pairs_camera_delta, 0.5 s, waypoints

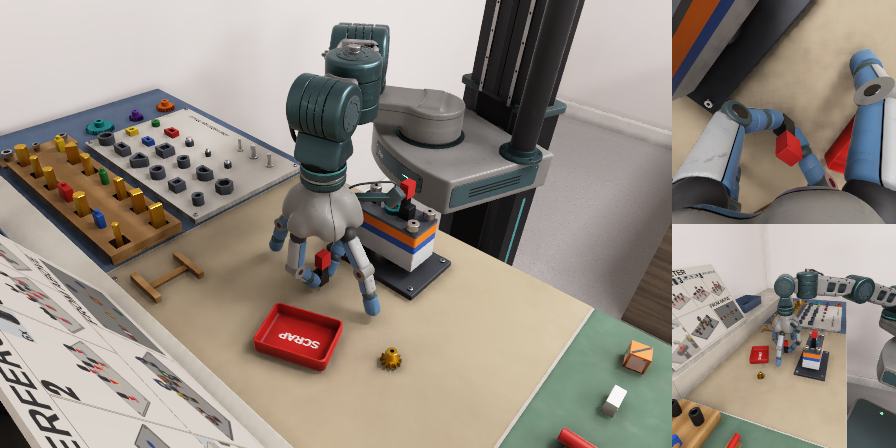R -22 72 760, -3 80 60, -67 43 -61, 10, tips 0 -14 156, 97 0 156, 0 15 157, -97 0 156. Base. Camera 537, 3 -80 -60

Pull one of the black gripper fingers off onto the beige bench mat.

position x=+0 y=+5 z=+4 rotation rx=-0.1 ry=+0.0 rz=-0.1 grip=+14 thumb thumb_x=+0 thumb_y=-9 thumb_z=+1 index index_x=+6 index_y=+0 index_z=-3 middle middle_x=+0 middle_y=+9 middle_z=+0 ring ring_x=-6 ring_y=+0 ring_z=-3 | base forward=+0 left=+0 turn_left=+0.0
